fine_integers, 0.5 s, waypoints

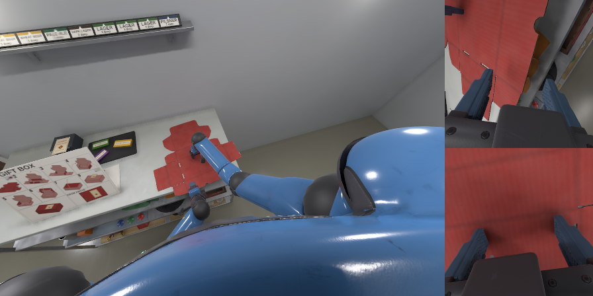R 596 -26 18, 22 3 -98, 15 -99 0, 94. L 363 53 42, 63 10 -77, -76 -12 -64, 70. Base. Head -17 58. Camera 95 -20 846, 51 -16 -85, -29 -96 0
59583,-2648,1775,-30959,-2380,-3466,9390,36336,5287,4202,-19336,16603,-6029,7000,0,0,0,-2980,10086

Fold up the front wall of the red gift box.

59387,-2668,1134,-30982,-2385,-3325,9400,38384,4476,1543,-19187,16815,-6100,7000,3,1,-2,-2980,10087
